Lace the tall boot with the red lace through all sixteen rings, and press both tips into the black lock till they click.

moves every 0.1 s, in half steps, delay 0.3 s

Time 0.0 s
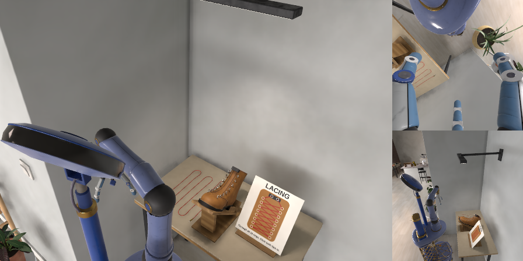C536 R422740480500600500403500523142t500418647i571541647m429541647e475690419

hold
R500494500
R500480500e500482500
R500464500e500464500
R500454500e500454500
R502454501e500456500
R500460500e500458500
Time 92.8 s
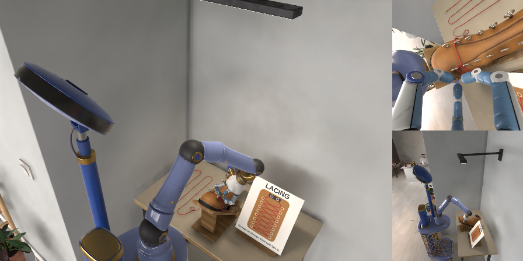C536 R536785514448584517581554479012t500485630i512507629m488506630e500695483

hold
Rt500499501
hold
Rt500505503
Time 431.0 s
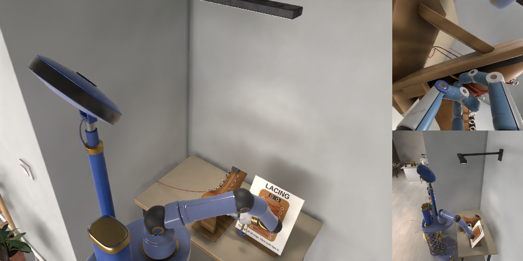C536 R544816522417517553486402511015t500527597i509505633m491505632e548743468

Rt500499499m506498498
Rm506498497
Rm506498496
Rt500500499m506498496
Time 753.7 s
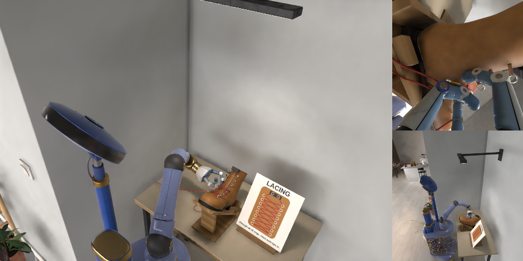C536 R537805550575527440521404483025t500527599i515509632m485508631e480743520

Ri501500502m500500502
Rm499500502
Rt500500501i503501502
Rt500501502m499500502
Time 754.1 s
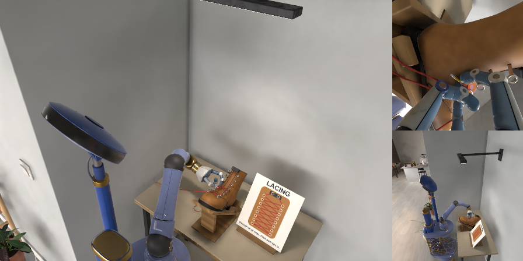C536 R537805550575527440521404483020t500527598i512507633m489507632e480743520

hold
hold
Rt500499499i497498501m503498501
hold
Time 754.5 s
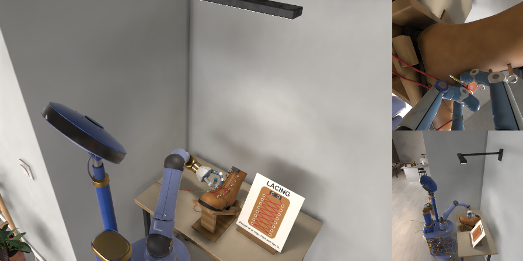C536 R537805550575527440521404483020t500527599i512507633m489507632e480743520

hold
Rt500500499
Ri501501502m500500502
Ri502501502m499500502
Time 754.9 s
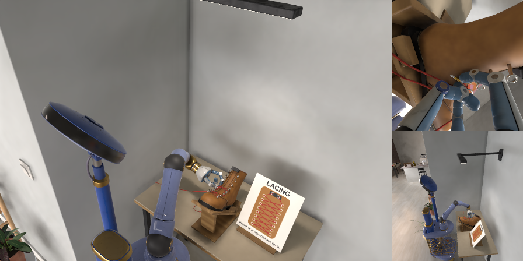C536 R537805550576527440521404483016t500527598i510506633m491505632e480743520

Rt500500501
hold
hold
R503500497
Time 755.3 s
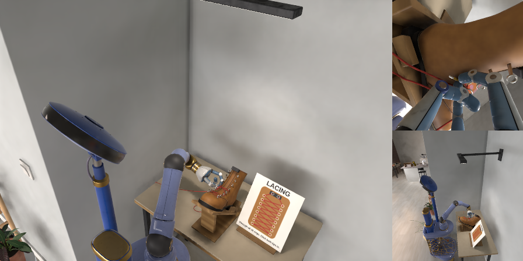C536 R537805550576527440521404483016t500527597i509505634m492505633e480743520

R501498498
R499496502
R497494503t500500498i501501501m499500501
R494492504t500500499i499500501m500500501
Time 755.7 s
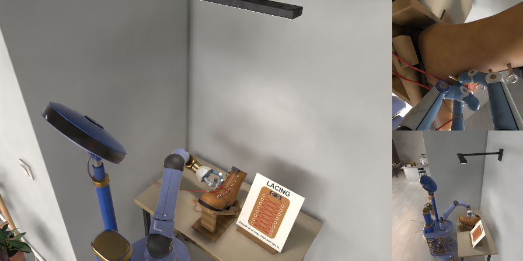C536 R537805550575528440521404483015t500527599i510505634m492505633e480743520

R493492506
R496494505
Rt500500501
Rt500500502
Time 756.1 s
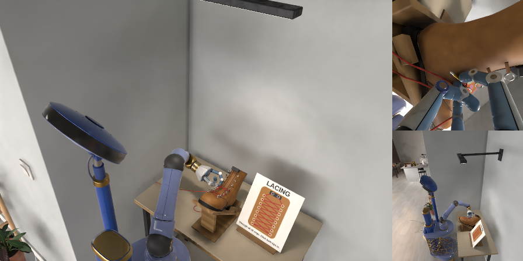C536 R536804550575528440521404483017t500527597i510506635m491505634e480743520

Rt500501502
hold
Rt500500498
Rt500479523i498499497m501499498
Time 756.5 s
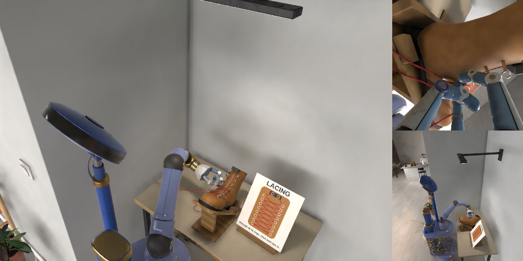C536 R536803551575528440521404483016t500527599i509505636m491505634e480743520

R497498503t500463532i503502497m496502498
R494498504501502503500t500461529i506504497m493504498
R493498506502504505500
R496496505502506505500t500486505
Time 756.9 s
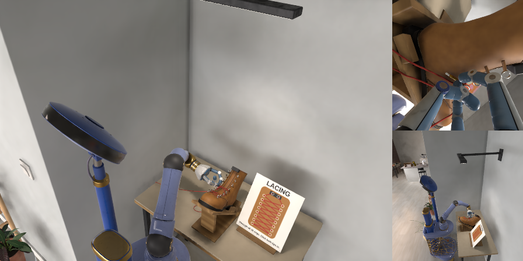C536 R536803551575528440521404483005t500512618i509505633m492505633e479743521

R497498501t500493502
R497500497
hold
hold
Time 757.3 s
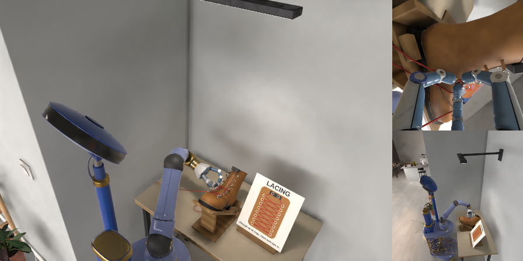C536 R534803552573531439524405481016t500486632i515509632m485508632e480743521

hold
Rt500503502
Rt500504503
Rt500507500
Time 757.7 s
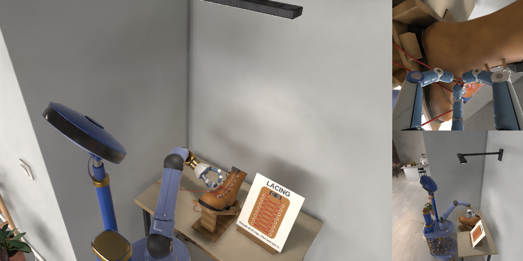C536 R534803551573531439524405481019t500483633i515509632m485509632e480743521

Rt500510495
Rt500510495
Rt500510494
Rt500509494
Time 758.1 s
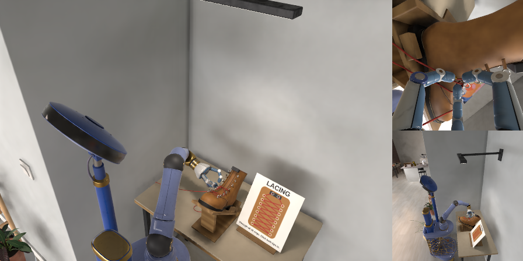C536 R534803551573531438524405481015t500488634i515509632m485509632e480743521

Rt500509494
Rt500509493
Rt500509493
Rt500508493
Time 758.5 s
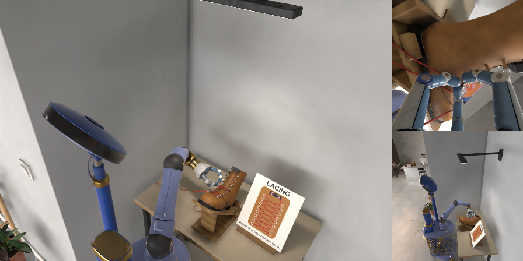C536 R534803551573531439524405481009t500502626i515509632m485509632e480743521

Rt500508492
Rt500508492
Rt500507492
Rt500507491
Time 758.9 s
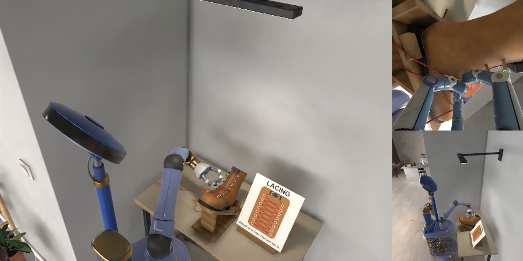C536 R534803551573531439524405481015t500511618i515509632m485509632e480743521

Rt500506492
R500506496t500506492
R500512489t500506493
R504512486t500505494
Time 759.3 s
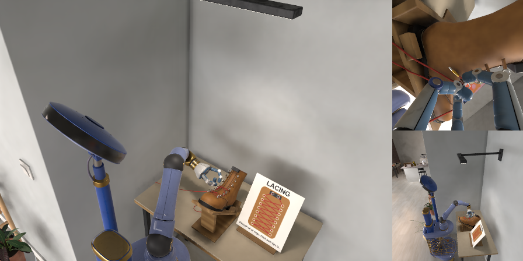C536 R534803551573531439524405481021t500521607i515509632m485509632e480743521

R508508488
R508504493t500501499
Rt500501501
R500500500
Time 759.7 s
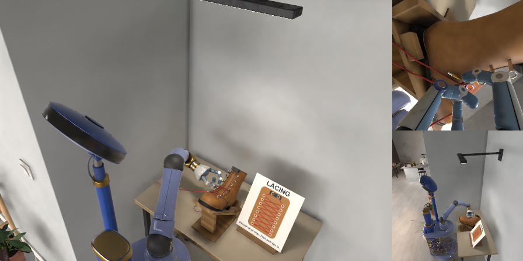C536 R535805549573531439524405481026t500527599i515509632m485509632e480742520

Rt500499498
Rt500499499
hold
R501500498t500500499
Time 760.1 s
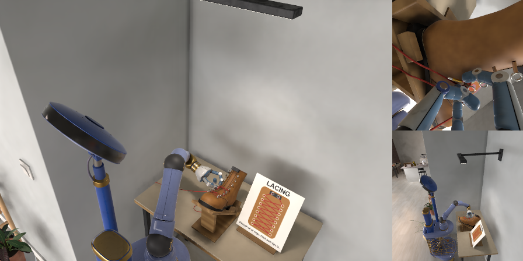C536 R535805549573531438524405481026t500528600i515509632m485509632e480742520

R503500497t500500499
R503500497
R503502497t500500501
hold
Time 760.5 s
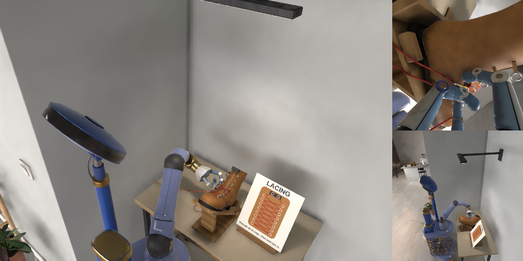C536 R535806549573531439524405481025t500527598i515509632m485509632e480742520

R500500500t500501502m500500501
hold
Rt500500498
Rt500499499
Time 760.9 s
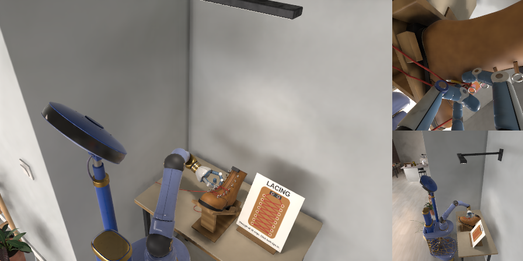C536 R536806548573531438524405481025t500527599i515509632m485509631e480742520

hold
Rt500499500
hold
R503500499
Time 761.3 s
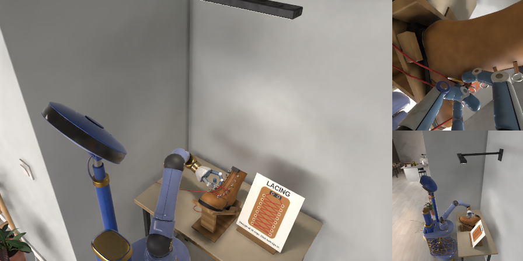C536 R536806549573531438524405481025t500527598i515509632m485509632e480742520

Rt500501501
R503500497
R506502496t500501502
hold
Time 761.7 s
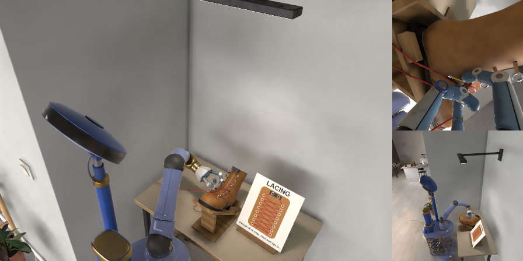C536 R536806549573531438524405481025t500527598i515509632m485509632e480742520

R500500500t500499498
Rt500499499
Rt500499499
Rt500500499
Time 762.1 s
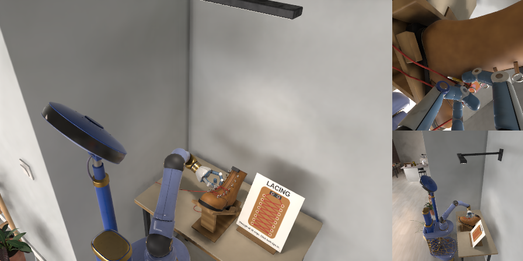C536 R536806548573531438524405481025t500528600i515509632m486508631e480742520

Rt500500499
hold
Rt500500501
R503500499
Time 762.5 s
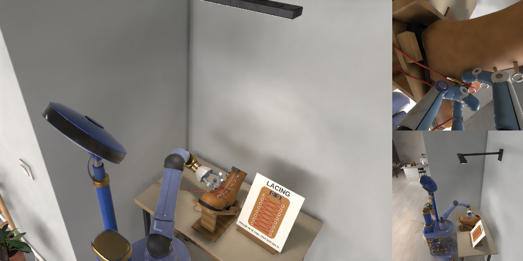C536 R536806548573531438524405481025t500527598i515509632m486508631e480742520

Rt500501502
R503500497
R504502495t500500498
R506502496t500499499
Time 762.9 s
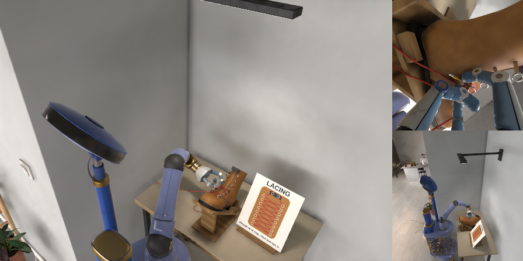C536 R536806549573531438524405481025t500527599i515509632m486508631e480742520

R500500500t500499499
Rt500499500
R503500499
Rt500501500
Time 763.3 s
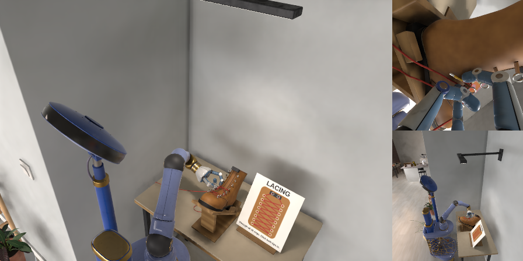C536 R536806548573531438524405481024t500527598i515509632m486508631e480742520

Rt500501501
hold
Rt500501502
hold
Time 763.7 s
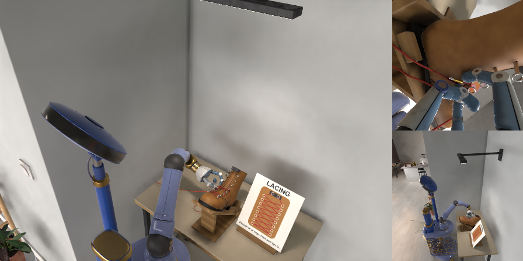C536 R536806548573531438524405481025t500527598i515509632m486508631e480742520

Rt500499498
R503500497t500499499
R506502496
R506502496t500500499
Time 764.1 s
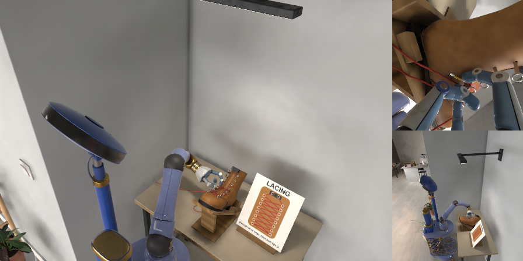C536 R536806548573531438524405481025t500528600i515509632m486508631e480742520

R506502496t500500499
R506502496
R502500501t500500501
Rt500500502
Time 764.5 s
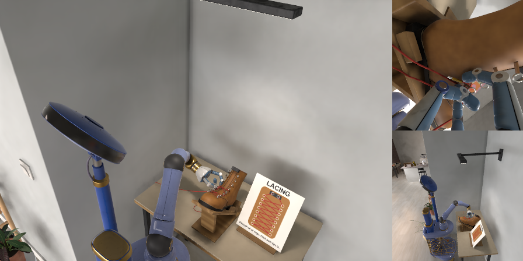C536 R536806548573530438524405481025t500527598i515509632m486508630e480742520

Rt500501502
hold
Rt500500498
Rt500499499
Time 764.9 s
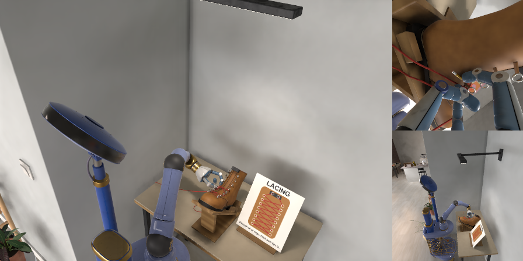C536 R536806548573531438524405481025t500527599i515509632m486508631e480742520

Rt500499499
R500498500t500499499
R497498503499500502500
R497498507t500501500
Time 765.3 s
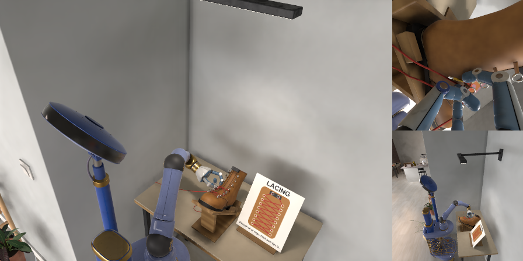C536 R536806548573531438524405481025t500527598i515509632m486508631e480742520

R502498510t500501501
R507500508t500501502
R508500501t500500502
R506502496
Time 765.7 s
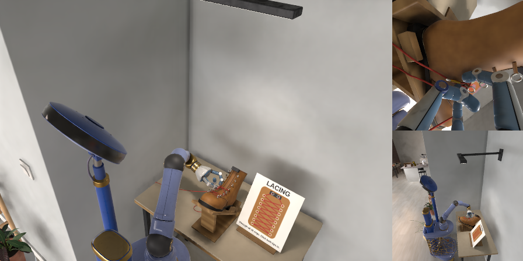C536 R536805550572531438525405481025t500527598i515509632m485508632e480743521

R504502495t500499498
R504502495t500499499
Rt500499499
Rt500500499
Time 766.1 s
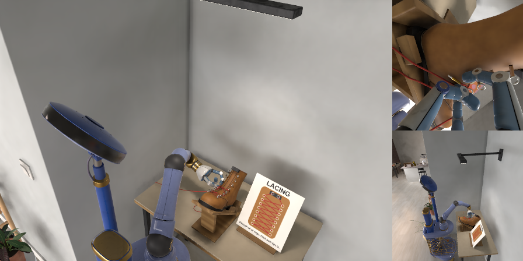C536 R537806550572531438524405481025t500527599i515509632m486508632e481743521

R503502497t500500499
Rt500501500
hold
Rt500501502
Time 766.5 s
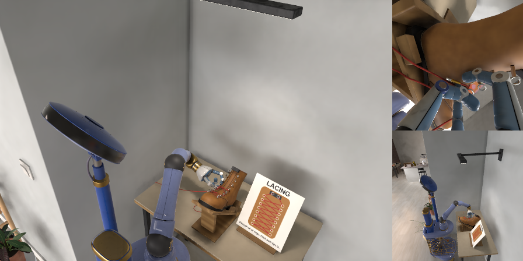C536 R537806550572531438524405481024t500527598i515509632m486508631e481743521

hold
Ri497498501m503498501
Rt500499499
Rt500499499i497498501m503498501
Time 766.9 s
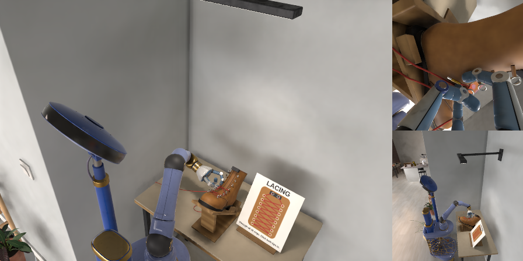C536 R537806549572531438524405481025t500528599i515509632m486509631e481743521

Rt500499499i497498501m503498501
Rt500500499i497498501m503498501
Ri497498501m503498501
Ri497497500m503498500
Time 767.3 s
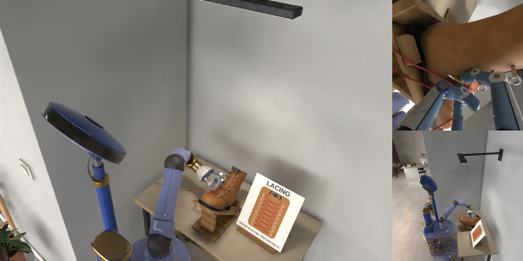C536 R537806549572531438524405481020t500527598i512507633m489507631e481743521

Rt500500501i496497500m503498500
Rt500500502m503497501
Rt500501502
Ri497499499
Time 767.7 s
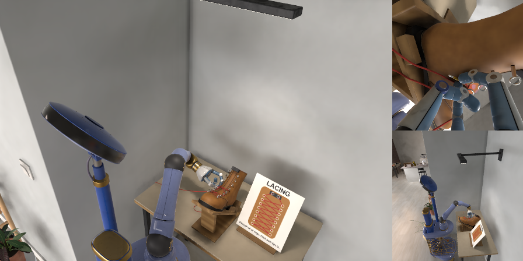C536 R537806549572531438524405481015t500527597i509505633m492505631e481743521

Rt500500498m504498499
Rt500499499
Rm504498499
Rt500499499
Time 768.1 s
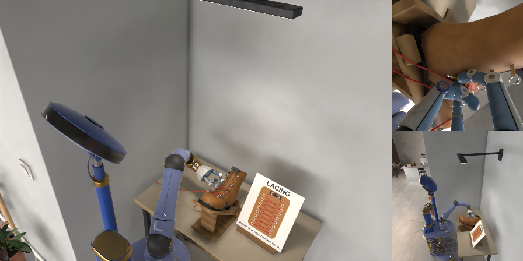C536 R537806550572531438524405481015t500528600i509503634m492504633e481743521

R505502498t500500499
R502500501
R499496502t500501501
R497494503
R496492505
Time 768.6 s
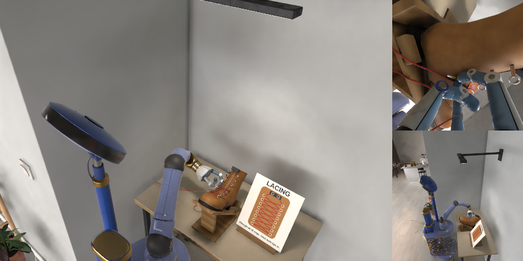C536 R537805550572531438524405481014t500527597i509503634m492503633e481743521

R493492506
R494494504t500499499
hold
hold
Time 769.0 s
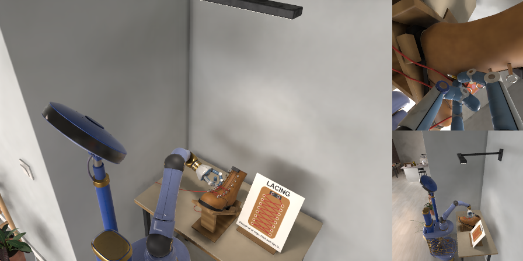C536 R536804550572531438525405481014t500528599i509503635m493503634e480743521

Ri497500499m504498499
hold
hold
R503504497i499500500m502499499
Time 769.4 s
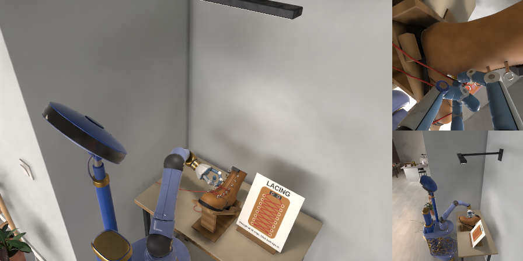C536 R535804551572531438525405481013t500527597i509503635m493503634e480743521

R507508494
R509508495t500500501
R507508494
Rm502500499
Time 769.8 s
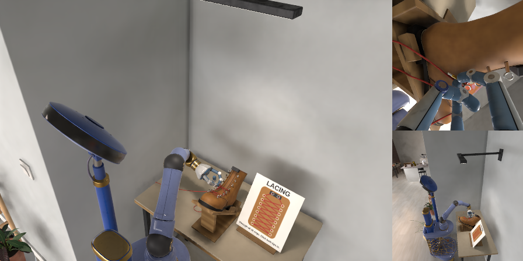C536 R536804551572531438525405481013t500527597i509503635m493502635e480743521

Rt500499500
hold
hold
Rt500500499i501501500m499501500
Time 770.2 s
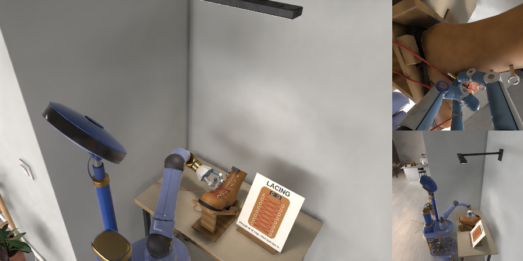C536 R536806550572531438524405481013t500527598i509503635m494502634e480743521

Ri501502501m498502501
Rt500501499
Rt500501500i501503501
Rt500501501i501502501
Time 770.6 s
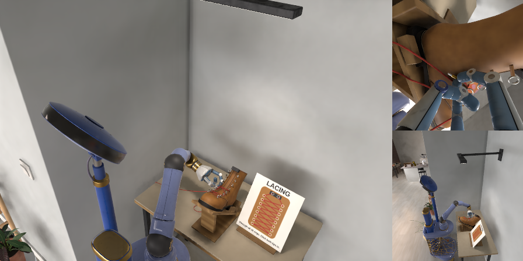C536 R537806550572531438524405481013t500526597i510503635m493502634e481743521

hold
Ri502502501
hold
Rt500499500i502501501
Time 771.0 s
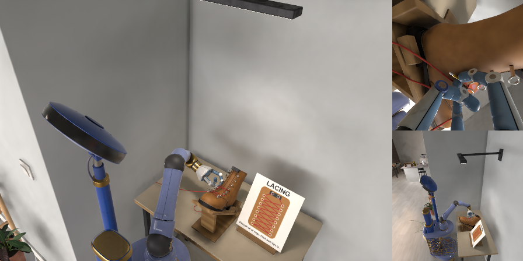C536 R537806550572531438524405481015t500527598i511505635m493503634e481743521

Ri502500501
Ri503500501
hold
Rt500500499
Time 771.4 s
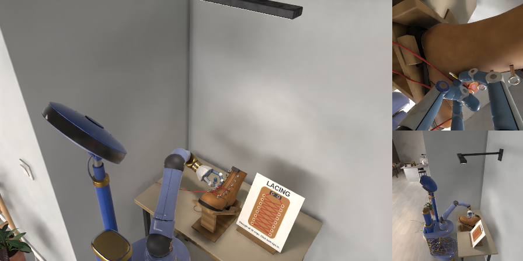C536 R536806550572531438524405481015t500526598i511505635m493503634e480743521

Ri501501500
Ri501503501m499502501
Rt500501500
hold
